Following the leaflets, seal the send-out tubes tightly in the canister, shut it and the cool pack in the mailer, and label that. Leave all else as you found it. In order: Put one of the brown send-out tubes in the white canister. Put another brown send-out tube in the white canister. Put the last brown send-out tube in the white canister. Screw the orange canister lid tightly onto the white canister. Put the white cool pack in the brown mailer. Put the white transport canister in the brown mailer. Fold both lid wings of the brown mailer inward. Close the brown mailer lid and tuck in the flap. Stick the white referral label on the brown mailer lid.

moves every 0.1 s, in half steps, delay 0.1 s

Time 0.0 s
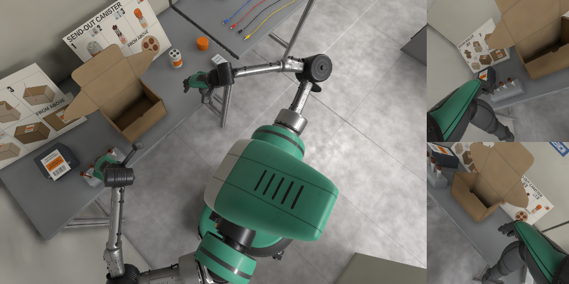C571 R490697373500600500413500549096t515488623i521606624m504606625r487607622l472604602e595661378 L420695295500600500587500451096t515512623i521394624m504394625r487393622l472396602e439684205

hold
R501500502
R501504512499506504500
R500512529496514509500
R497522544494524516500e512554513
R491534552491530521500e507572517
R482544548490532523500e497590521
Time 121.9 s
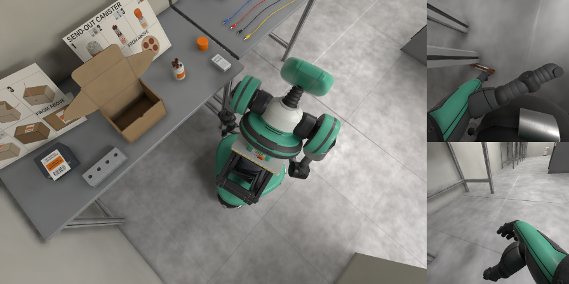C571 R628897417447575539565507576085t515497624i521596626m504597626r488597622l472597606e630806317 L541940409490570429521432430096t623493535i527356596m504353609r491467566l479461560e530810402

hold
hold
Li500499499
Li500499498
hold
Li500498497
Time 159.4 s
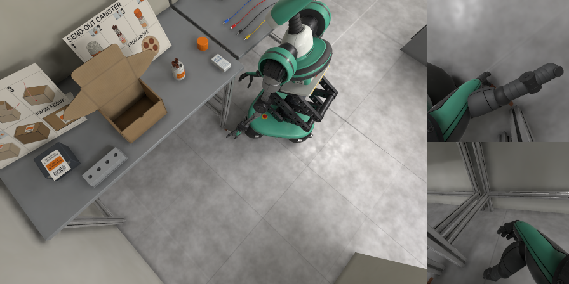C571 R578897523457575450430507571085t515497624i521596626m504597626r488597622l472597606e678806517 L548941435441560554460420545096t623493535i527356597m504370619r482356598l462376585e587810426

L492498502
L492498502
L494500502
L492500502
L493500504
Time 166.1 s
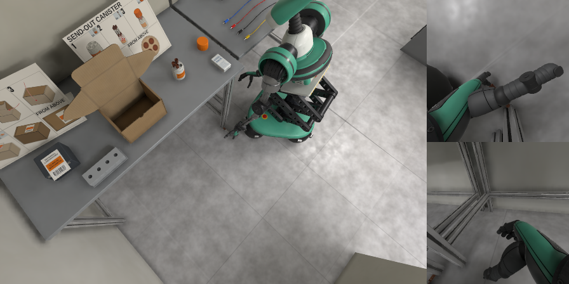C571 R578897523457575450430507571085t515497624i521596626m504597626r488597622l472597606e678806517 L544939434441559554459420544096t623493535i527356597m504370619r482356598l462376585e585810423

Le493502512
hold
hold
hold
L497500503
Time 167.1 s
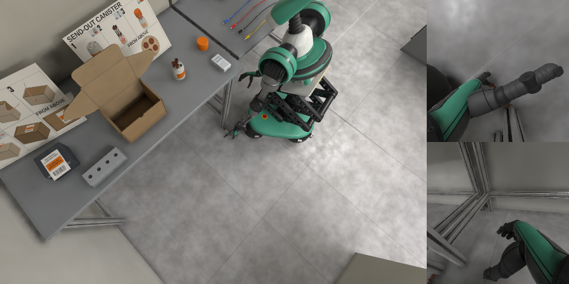C571 R578897523457575450430507571085t515497624i521596626m504597626r488597622l472597606e678806517 L543941435441560554459420544096t623493535i527356597m504369618r482356598l462376585e581810428

L492498508501500502500m499503502
L492498508m499506504
L494498508501500502500m500508505
Lm501510506
Lm501512507
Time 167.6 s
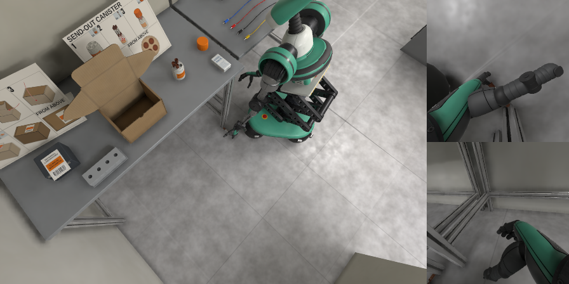C571 R578897523457575450430507571085t515497624i521596626m504597626r488597622l472597606e678806517 L543941436441561554459421545096t623493535i527356597m504367618r482356598l462376585e581810428

Lm501514507
L493496506
hold
L491494506m500513506e515500486
L491492506
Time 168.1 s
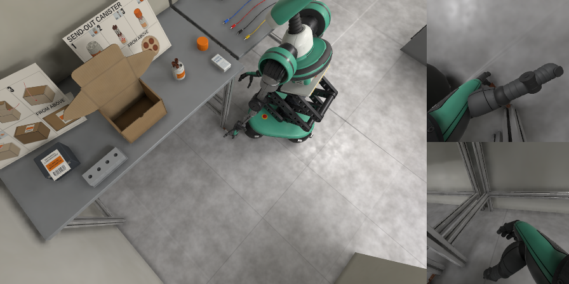C571 R578897523457575450430507571085t515497624i521596626m504597626r488597622l472597606e678806517 L543941436442561553459421546096t623493535i527356597m505369619r482356598l462376585e581810428

Lm499513506
L492490510m499513506
Lm499513506
L492490508
L492490508
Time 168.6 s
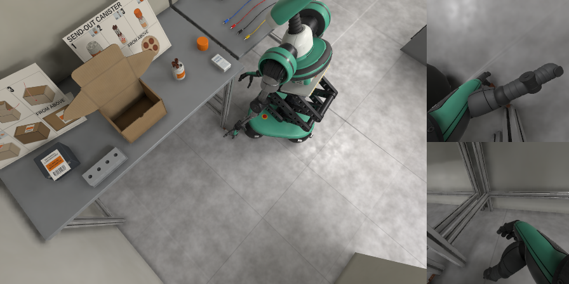C571 R578897523457575450430507571085t515497624i521596626m504597626r488597622l472597606e678806516 L543940436442561553459421546096t623493535i527356597m503369619r482356598l462376585e583810425

Lm501513506
Lm502513506
hold
Lm502513506
hold
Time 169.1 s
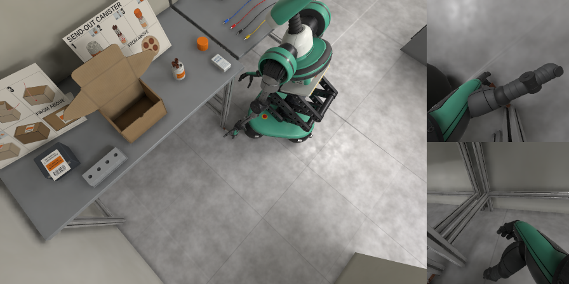C571 R578897523457575450430507571085t515497624i521596626m504597626r488597622l472597606e678806516 L543940436442561554459421546096t623493535i527356597m505369619r482356598l462376585e583810424

Lm500513506
L490490509m498513506
L492490508m497513506
L492488508m497513506
L493488512
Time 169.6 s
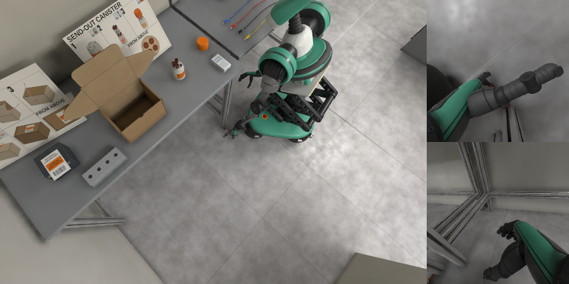C571 R578897523457575450430507571085t515497624i521596626m504597626r488597622l472597606e678806516 L543940436442561554459421546096t623493535i527356597m502369619r482356598l462376585e583809422

L493486514m500513506e515494477
L493484512m503513506e527498478
L490484509m505513506
L489482507m507513506
L490486509
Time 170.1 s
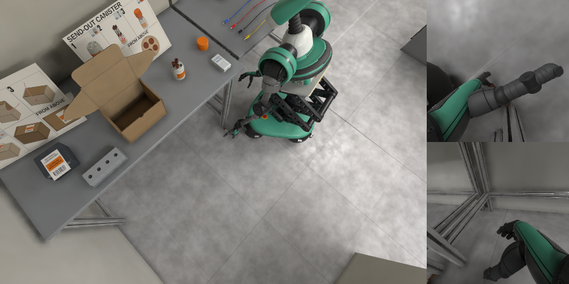C571 R578897523457575450430507571085t515497624i521596626m504597626r488597622l472597606e678806516 L543938436442562554459421546096t623493535i527356597m506370619r482356598l462376585e587809419

L490486509m502513505
L491488511m497512505
L491488511m492512505
Lm491511505
Lm491511505
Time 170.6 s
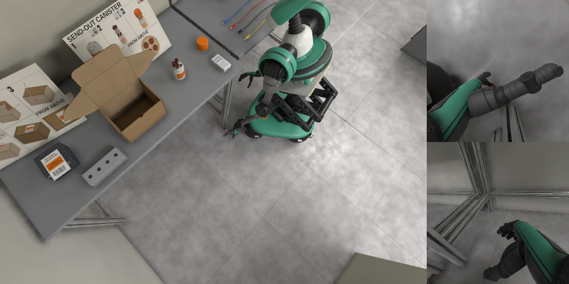C571 R578897523457575450430507571085t515497624i521596626m504597626r488597622l472597606e678806516 L543937436442562553459421546096t623493535i527356597m501371619r482356598l462376585e590809418

Lm496510505
Lm503508505
Lm510508505
L492492508m510508506
L491490506m510510506
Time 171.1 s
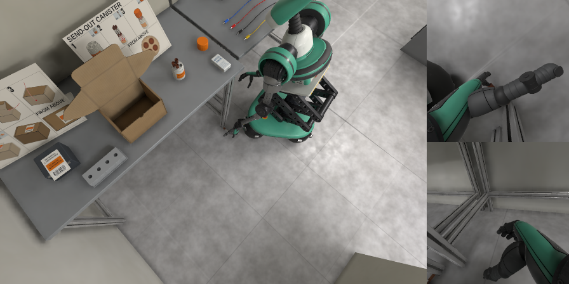C571 R578897523457575450430507571085t515497624i521596626m504597626r488597622l472597606e678806516 L543936436442561554459421546096t623493535i527356597m503368619r482356598l462376585e590809418

L492488508m508512506
L489486507m504510505
L492486508m497508504
L489484507m490507503
L490484509m490505502
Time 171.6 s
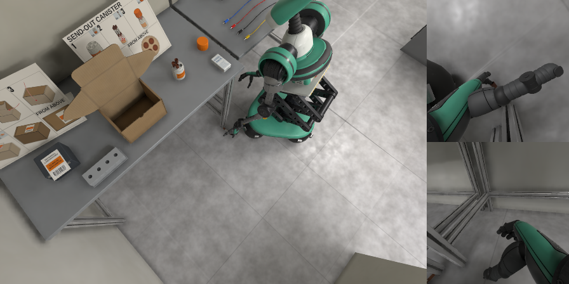C571 R578897523457575450430507571085t515497624i521596626m504597626r488597622l472597606e678806516 L543935436442561554459421546096t623493535i527356597m509368619r482356598l462376585e593808417

L491486506m490506502
L491488506m493508503
L493488506m498509504
L493488506m506511506
L493488504m510512507
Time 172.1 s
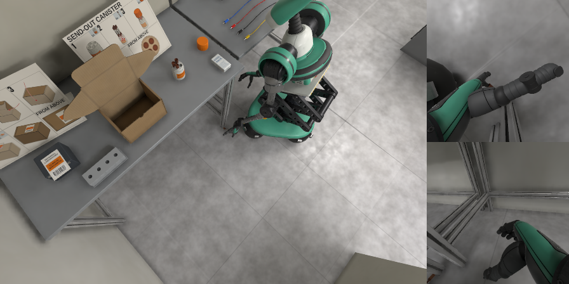C571 R578897523457575450430507571085t515497624i521596626m504597626r488597622l472597606e678806516 L542932437442561554459421545096t623493535i527356597m497369618r482356598l462376585e597808416

Lm510512506
L491494506m509511505
Lm507509504
Lm501506504
Lm493503503
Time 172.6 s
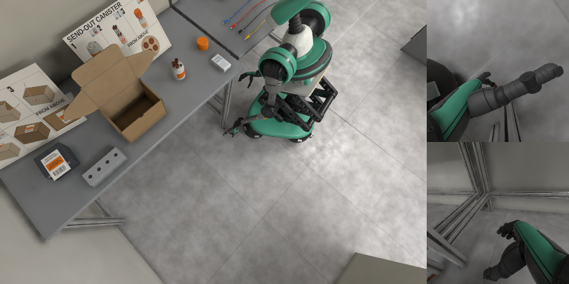C571 R578897523457575450430507571085t515497624i521596626m504597626r488597622l472597606e678806516 L542931436442561554459421546096t623493535i527356597m512372620r482356598l462376585e598807416

Lm490502502
L494494508m490503501
L494490508m490505501
L492488508m493505501
L494488508m499506502
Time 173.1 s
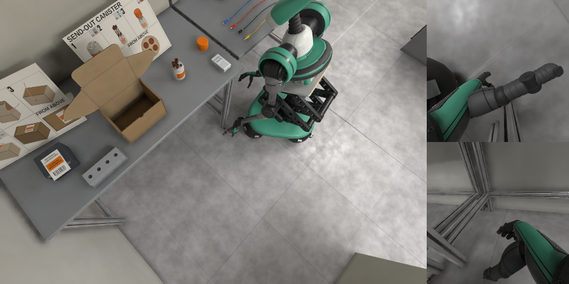C571 R578897523457575450430507571085t515497624i521596626m504597626r488597622l472597606e678806516 L541930437442561554459421545096t623493535i527356597m496370618r482356598l462376585e600807416

L494488508m508506503
L494488508m510507505
L490486509m510507505
L492486510m510506505
L491488511m507507505
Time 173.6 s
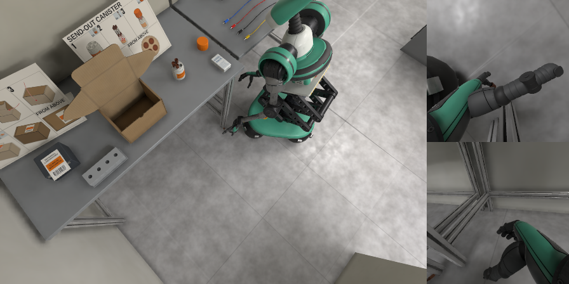C571 R578897523457575450430507571085t515497624i521596626m504597626r488597622l472597606e678806516 L540927438442561554459421545096t623493535i527356597m509370620r482356598l462376585e603806415

L492490510m500506504
L491490511m491506503
L492492510m490502500
Lm490499497
Lm490499497
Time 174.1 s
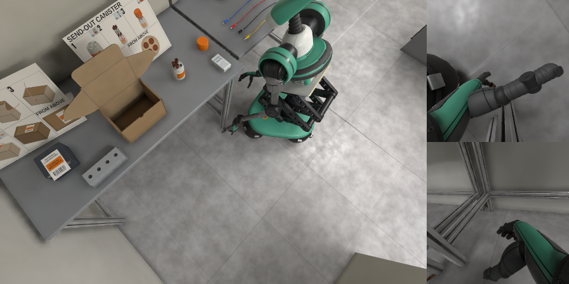C571 R578897523457575450430507571085t515497624i521596626m504597626r488597622l472597606e678806516 L539925439442561554459421545096t623493535i527356597m504369619r482356598l462376585e604806416

Lm493501498
Lm500504502
L498498501m509506505
Lm510504505
Lm510505505
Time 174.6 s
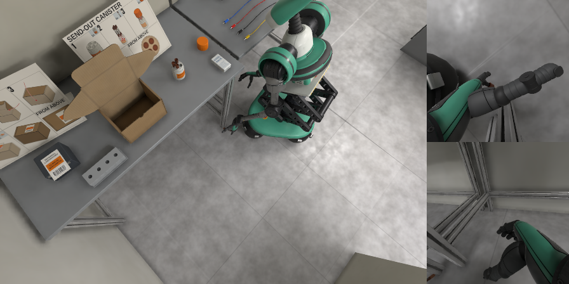C571 R578897523457575450430507571085t515497624i521596626m504597626r488597622l472597606e678806516 L539925440441560554459420545096t623493535i527356597m504368618r482356598l462376585e604806416

Lm509506505
Lm506509505
Lm499511505
Lm490507503
Lm490505502
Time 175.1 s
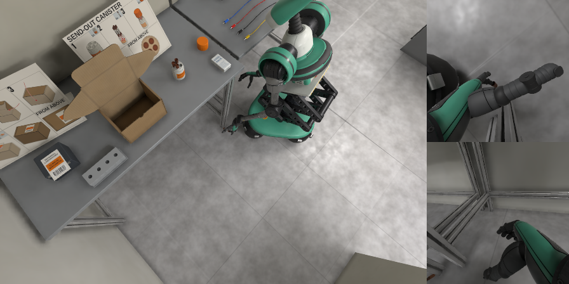C571 R578897523457575450430507571085t515497624i521596626m504597626r488597622l472597606e678806516 L539925439442561553459421545096t623493535i527356597m509371620r482356598l462376585e604806416

Lm490503500
Lm491503500
Lm494503500
Lm501503501
Lm510503503
